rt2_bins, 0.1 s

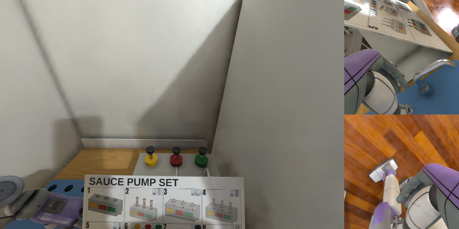R -28 -214 471, 75 43 -51, -60 12 -79, 30, tips 15 25 124, 21 69 125, 4 69 126, -12 70 122. L 288 345 846, 10 1 -100, -26 96 -1, 27, tips 15 -26 124, 23 -68 125, 6 -68 125, -10 -40 66. Base. Camera 182 18 1328, 88 17 -45, 20 -98 0

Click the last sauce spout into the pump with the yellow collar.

0 128 128 128 128 128 128 176 128 128 128 128 128 128 128 128 128 128 128 128 122 126 122 128 128 127 183 128 128 128 128 128 128 128 128 128 128 128 128 128 128 128
